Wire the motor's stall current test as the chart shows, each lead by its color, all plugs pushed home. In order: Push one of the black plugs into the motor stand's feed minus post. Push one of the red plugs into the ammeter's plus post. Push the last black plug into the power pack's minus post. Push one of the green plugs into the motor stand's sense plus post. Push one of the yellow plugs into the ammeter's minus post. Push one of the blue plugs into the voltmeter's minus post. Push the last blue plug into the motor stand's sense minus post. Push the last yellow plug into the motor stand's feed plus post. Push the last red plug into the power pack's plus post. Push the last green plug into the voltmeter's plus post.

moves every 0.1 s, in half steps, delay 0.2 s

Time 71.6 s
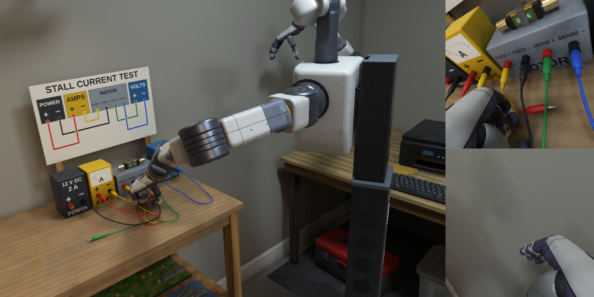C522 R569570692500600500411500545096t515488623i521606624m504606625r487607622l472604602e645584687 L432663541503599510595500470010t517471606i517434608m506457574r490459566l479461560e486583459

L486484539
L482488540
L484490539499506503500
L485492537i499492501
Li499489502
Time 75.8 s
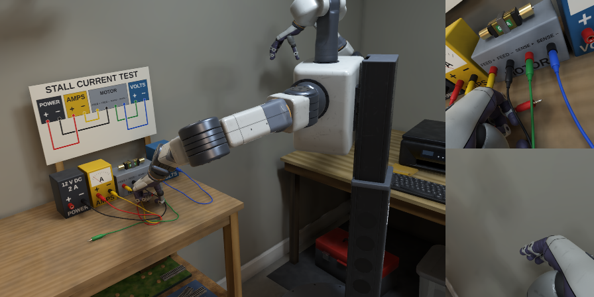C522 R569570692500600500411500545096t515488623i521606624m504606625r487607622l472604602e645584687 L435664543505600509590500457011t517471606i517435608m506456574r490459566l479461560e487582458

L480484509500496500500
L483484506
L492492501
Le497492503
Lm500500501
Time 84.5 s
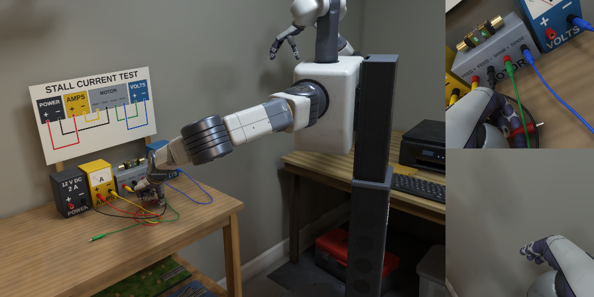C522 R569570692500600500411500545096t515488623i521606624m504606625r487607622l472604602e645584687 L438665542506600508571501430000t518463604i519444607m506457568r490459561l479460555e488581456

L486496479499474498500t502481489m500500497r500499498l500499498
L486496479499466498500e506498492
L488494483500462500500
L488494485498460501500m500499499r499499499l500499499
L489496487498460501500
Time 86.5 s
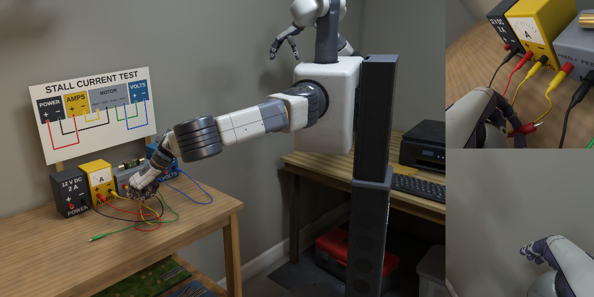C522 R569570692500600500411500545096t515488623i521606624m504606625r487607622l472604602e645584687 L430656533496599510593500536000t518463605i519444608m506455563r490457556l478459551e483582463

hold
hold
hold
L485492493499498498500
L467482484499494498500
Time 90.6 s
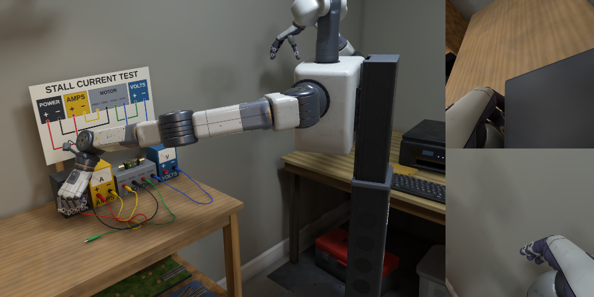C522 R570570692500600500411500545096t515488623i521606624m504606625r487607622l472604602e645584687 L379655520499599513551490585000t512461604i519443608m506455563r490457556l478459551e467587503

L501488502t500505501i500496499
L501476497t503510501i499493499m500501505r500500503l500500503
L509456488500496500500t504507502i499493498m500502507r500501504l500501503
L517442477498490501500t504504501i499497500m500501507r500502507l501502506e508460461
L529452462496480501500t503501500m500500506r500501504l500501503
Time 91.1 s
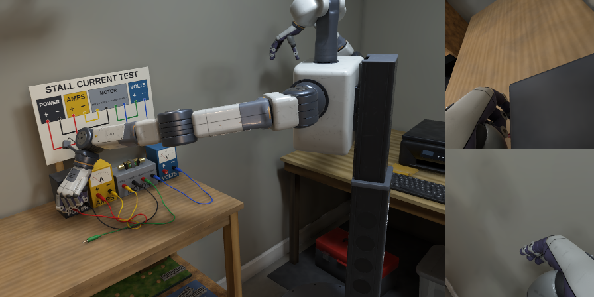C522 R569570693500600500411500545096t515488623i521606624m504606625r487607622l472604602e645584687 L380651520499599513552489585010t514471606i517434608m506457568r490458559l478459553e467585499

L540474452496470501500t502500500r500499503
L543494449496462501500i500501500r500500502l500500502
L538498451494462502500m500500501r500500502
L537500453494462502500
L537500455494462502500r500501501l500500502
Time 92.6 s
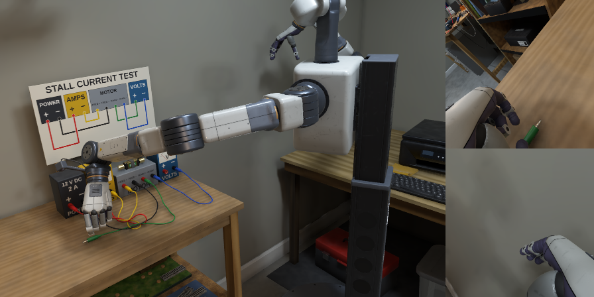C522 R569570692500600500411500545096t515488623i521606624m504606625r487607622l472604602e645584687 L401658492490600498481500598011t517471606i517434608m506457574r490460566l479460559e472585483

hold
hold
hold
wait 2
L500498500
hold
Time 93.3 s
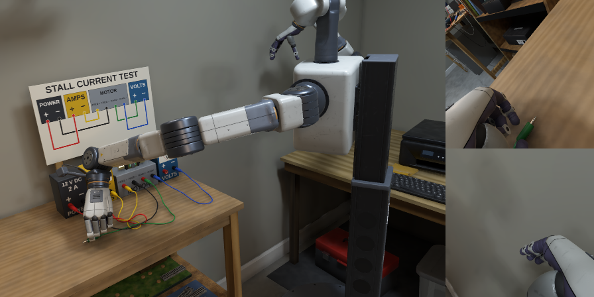C522 R569570692500600500411500545096t515488623i521606624m504606625r487607622l472604602e645584687 L401661492490600498481500598011t517471606i517434608m506457574r490460566l479460559e472587484

hold
hold
L499516498500498500500t501496500i501505500
L499528496
L499528496t500496500i500505500
L497516499t500498500i500505500
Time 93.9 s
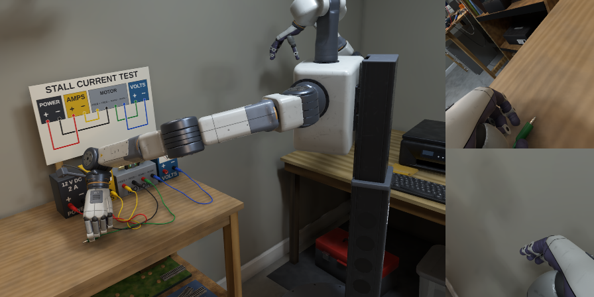C522 R569570692500600500411500545096t515488623i521606624m504606625r487607622l472604602e645584687 L401662491490600498480500598008t517469606i518437608m506457574r490460566l479460559e472588484

Li501505500
Lt500502500i500501500
Lt501494496i501506496m500500499r500500499l500500499
Lt502486492i503513492m500500497r500500497l500500497
Lt503481489i504517489
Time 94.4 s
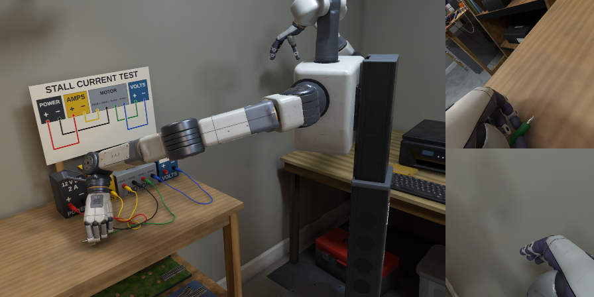C522 R569570692500600500411500545096t515488623i521606624m504606625r487607622l472604602e645584687 L401665491490599498480500598002t518467605i518442607m506457574r490460566l479460559e471590485

Lt502484491i503515491m500500497r500500497l501500497
L501502502t502482492i503517491m500500497r500500497
Lm500500497r500500497l500499498
Lt503483491i503517490m500500497r500500497l500500498
Li503517489m500500497r500499497l500500498
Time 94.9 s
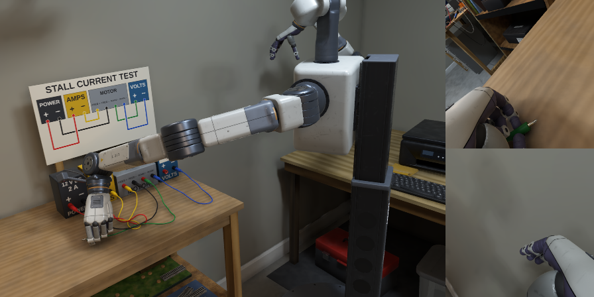C522 R569570692500600500411500545096t515488623i521606624m504606625r487607622l472604602e645584687 L401665491490599498480500598000t517463604i519444606m506457569r490460561l479460555e471590486

hold
L503492503t505483490m500500497r500499498l500499498
L508470506
L515442514503506501500e506460470
L528422524503516501500m500499499r499499499l500499499
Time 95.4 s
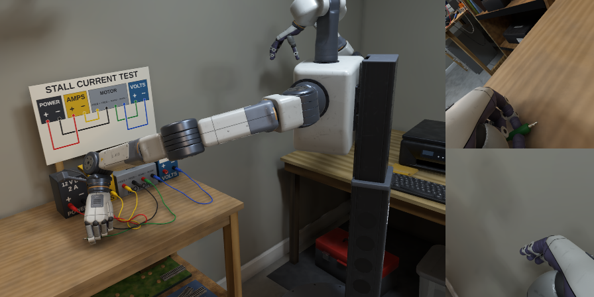C522 R569570692500600500411500545096t515488623i521606624m504606625r487607622l472604602e645584687 L401664492490600498480500598000t516463604i519444607m506457564r490459557l479459552e472589485

L544426540502528499500
L555446553503536497500
L560474562503540497500m500499500r500498499
L561490563504540499500
L559500564504540499500
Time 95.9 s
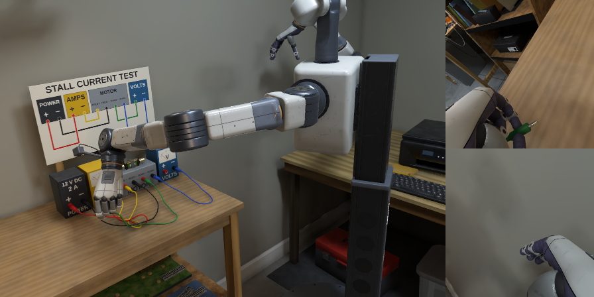C522 R569570692500600500411500545096t515488623i521606624m504606625r487607622l472604602e645584687 L410649500491600502499498600000t517463604i519444607m506456563r490458556l478458551e475580475

L556500563504540499500
L554500564503542497500e509490488
L552500564503540497500
L549500566504540499500
L549500567504540499500
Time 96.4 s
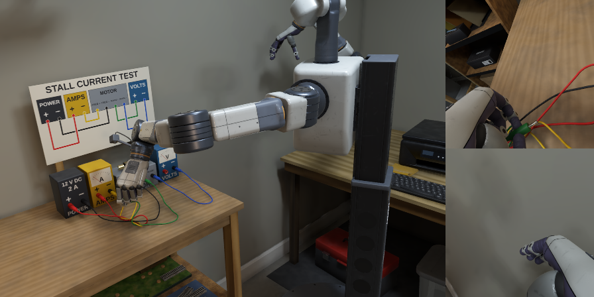C522 R569570692500600500411500545096t515488623i521606624m504606625r487607622l472604602e645584687 L425648516493600507534496594000t517463604i519444607m506455563r490457556l478458551e479579469

L551500571505540496500
L551498579505540496500
L553498585504536499500e483496529
L555498589502530499500e477494542
L550498582502522499500e475492549
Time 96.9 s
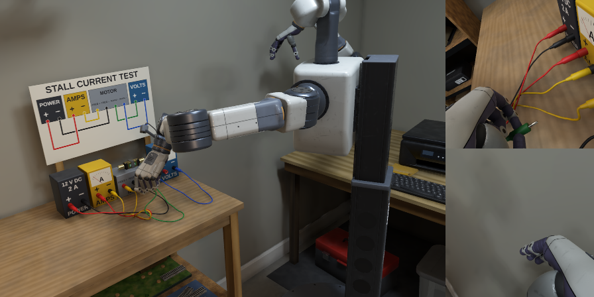C522 R569570692500600500411500545096t515488623i521606624m504606625r487607622l472604602e645584688 L437648534498599512563492577000t517463604i519444607m506455563r490457556l478458551e478579470

L540498566
L526498544
L514500521
hold
hold
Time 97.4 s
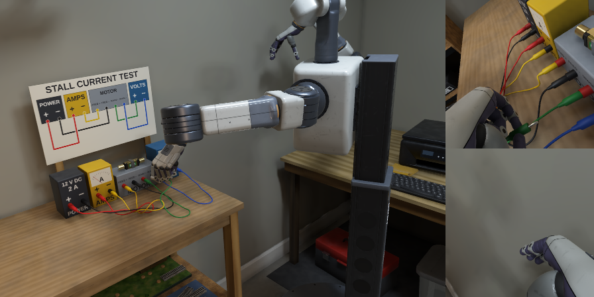C522 R569570692500600500411500545096t515488623i521606624m504606625r487607622l472604602e645584687 L447648550500599513572491569000t517463604i519444607m506455563r490457556l478458551e473578481

hold
L504500518
L508500540t505483491
L514500563
L517502577e477502574
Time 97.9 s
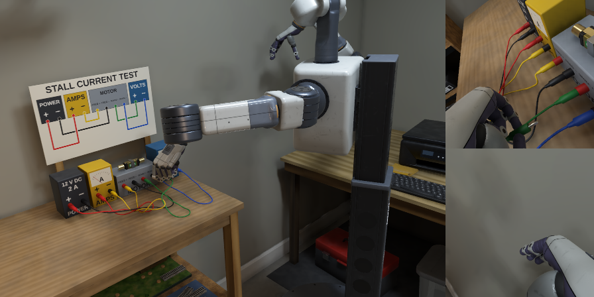C522 R569570692500600500411500545096t515488623i521606624m504606625r487607622l472604602e645584687 L448648552500599513572491569000t517463604i519444607m506455563r490457556l478458551e472578482

L515512579e479506579
L511524573e484508574
L505536549
L500540525
L498530507
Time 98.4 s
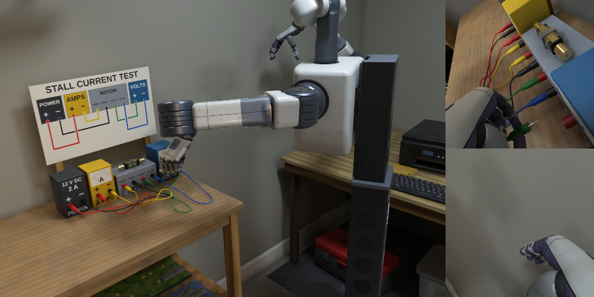C522 R569570693500600500411500545096t515488623i521606624m504606625r487607622l472604602e645584688 L451652570500599513572491569000t517463605i519444607m506455563r490457556l478458551e467580502

hold
hold
hold
L493500511503508501500
L484502521503512503500
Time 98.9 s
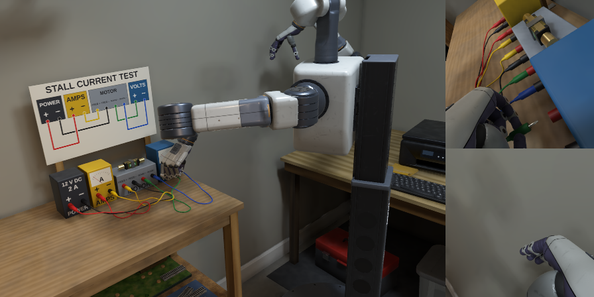C522 R569570692500600500411500545096t515488623i521606624m504606625r487607622l472604602e645584687 L451655571500599513572491569000t517463605i519444607m506455563r490457556l478458551e467582504

L482502521
L485500518
L487498517500496500500
L489500517500492500500
L487500517500490500500
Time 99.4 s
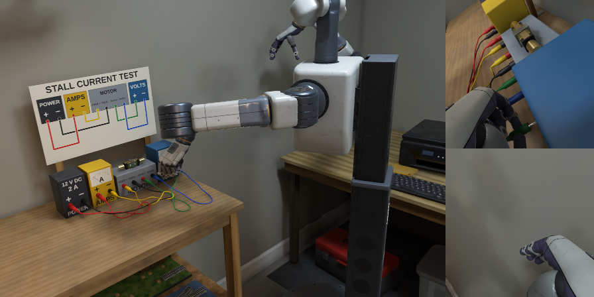C522 R569570692500600500411500545096t515488623i521606624m504606625r487607622l472604602e645584687 L447656576499599514575491566000t517463605i519444607m506455563r490457556l478458551e466583506

L487500517500488500500
L485498518502488499500
L486500520503488501500
L488500519500490500500t508483491i504517488
L488498519501490502500
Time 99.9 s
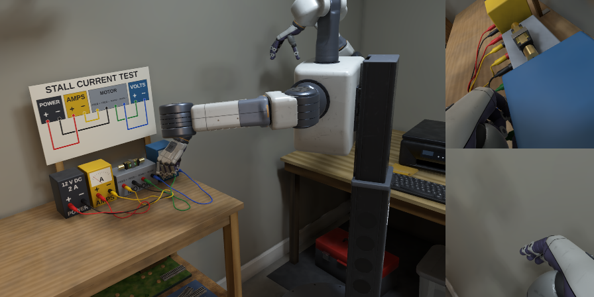C522 R570570692500600500411500545096t515488623i521606624m504606625r487607622l472604602e645584687 L446656578498599514569491572000t515463604i519444607m506455563r490457556l478458551e466584510

Lt505483490
L487498517
L487498517500500500500
hold
hold
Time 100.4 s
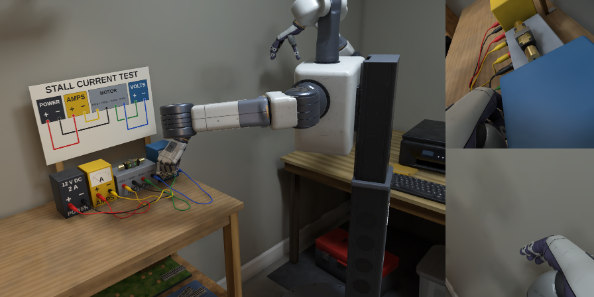C522 R570570692500600500411500545096t515488623i521606624m504606625r487607622l472604602e645584687 L445656578497599514565491576000t513462604i519444607m506455563r490457556l478458551e466585512

L496498506t504492496i502510495
L499500498t501500500i500501500
L501500497t500502500i500498500
L500498500t500504501i500496499
L500488500t500511500i499490499m500501503r500501502l500501501e499484498
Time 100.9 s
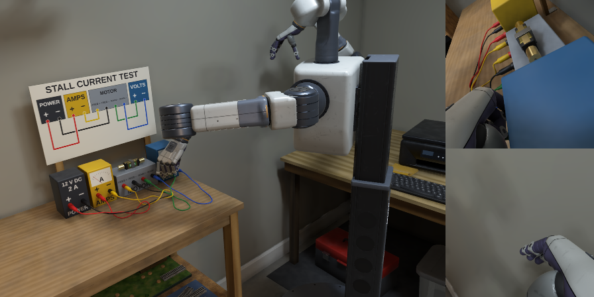C522 R569570692500600500411500545096t515488623i521606624m504606625r487607622l472604602e645584687 L445656578497599515565491575000t512463604i518442608m506455563r490457556l478458551e466585511

L503474497t501524502i497479499m500501507r500504503l501503503
L511452490t503524502i498484500m500502507r500501505l500501504
L519432476t503511501m500500506r500501504l500501503
L536420458t502501500m500500504r500499505l500499504
L551420440t501497499m500500503
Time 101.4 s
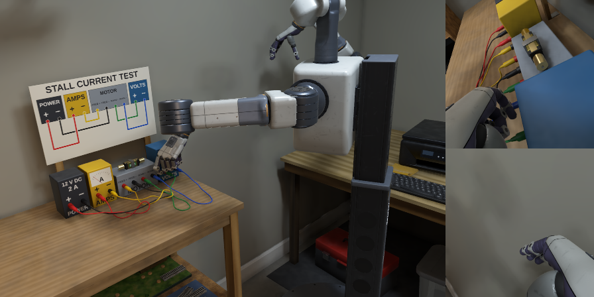C522 R569570693500600500411500545096t515488623i521606624m504606625r487607622l472604602e645584687 L446649577497599514565491575031t515486607i516422607m506457570r490459560l478460554e466581510

L561430427i500500501m500500502r500500503e514450431
L563440427l500500501e519440434
L554454436r500501501e521442444
L540468452r500501501e519454457
L522482473l501501501e512470479
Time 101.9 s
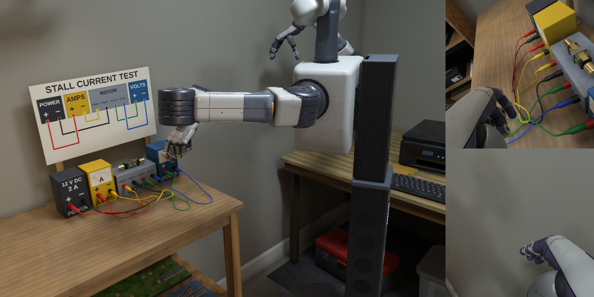C522 R569570692500600500411500545096t515488623i521606624m504606625r487607622l472604602e645584687 L459632562496599515565491575029t516484607i516422608m506457574r490459565l478460558e469570495

Lr500500501l501501502
Ll501501501
hold
L500500500
hold
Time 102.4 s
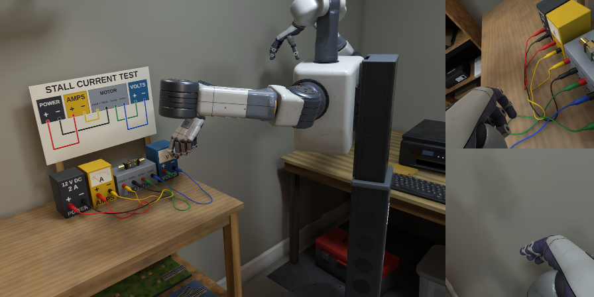C522 R569570692500600500411500545096t515488623i521606624m504606625r487607622l472604602e645584687 L463629557497599514565491575029t516484607i516422608m506457574r490460566l479461560e471564490

hold
hold
hold
hold
hold
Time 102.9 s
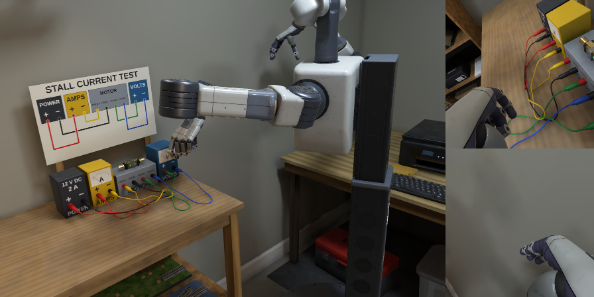C522 R569570692500600500411500545096t515488623i521606624m504606625r487607622l472604602e645584687 L463628557497599514565491575029t516484607i516422608m506457574r490460566l479461559e471564490

hold
hold
hold
hold
hold
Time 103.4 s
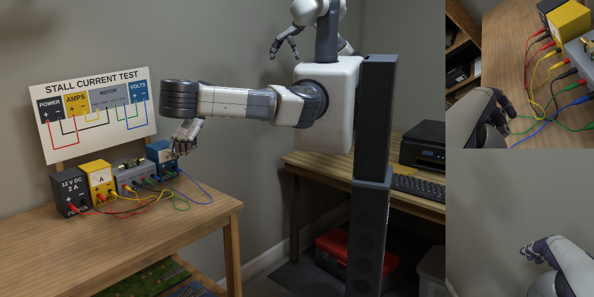C522 R569570692500600500411500545096t515488623i521606624m504606625r487607622l472604602e645584687 L463628557497599514565491575029t516484607i516422608m506457574r490460566l479461559e471564490

done
